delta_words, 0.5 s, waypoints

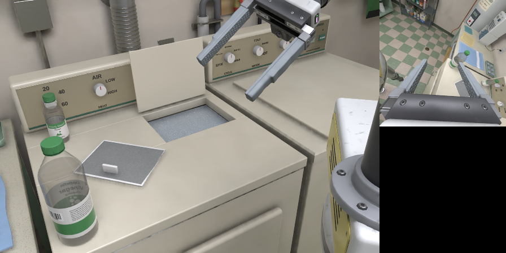R 45 177 431, -70 57 -42, -66 -30 69, 80. Camera 494, -2 52 86, 100 5 0

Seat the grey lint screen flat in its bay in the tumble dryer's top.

R down 128 tipaway 0
